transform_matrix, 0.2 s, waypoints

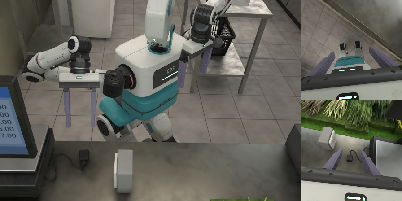R 193 -494 179, 49 -40 -78, -63 -77 0, 68. L 300 -52 223, 0 0 -100, 0 -100 0, 128. Camera 833 -860 920, -51 56 -66, 70 71 6
right matrix: 0.598 -0.634 0.490 0.193 -0.493 -0.773 -0.399 -0.494 0.632 -0.003 -0.775 0.179; gripper: 0.068
left matrix: 1.000 0.001 0.001 0.300 0.001 -1.000 -0.001 -0.052 0.001 0.001 -1.000 0.223; gripper: 0.128

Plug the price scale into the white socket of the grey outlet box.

right matrix: 0.599 -0.634 0.489 0.193 -0.493 -0.774 -0.398 -0.494 0.631 -0.002 -0.776 0.158
left matrix: 1.000 0.001 0.001 0.300 0.001 -1.000 -0.002 -0.052 0.001 0.002 -1.000 0.203
